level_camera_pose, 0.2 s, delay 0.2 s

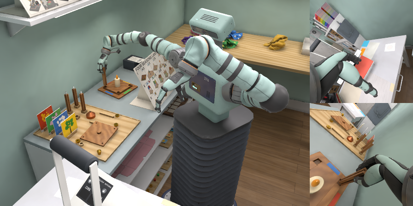R -344 887 1727, 1 100 0, -57 0 -82, 12, tips 13 26 104, 21 52 105, 5 51 106. L 51 524 788, 0 100 0, 83 0 55, 81, tips 13 10 103, 18 -89 104, 3 -90 105. Base. Camera 1036, 0 55 83, 100 0 0
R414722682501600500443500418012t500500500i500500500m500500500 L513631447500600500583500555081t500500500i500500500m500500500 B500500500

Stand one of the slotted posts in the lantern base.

R414723682499600500443499418000t502519493i498491497m500491496
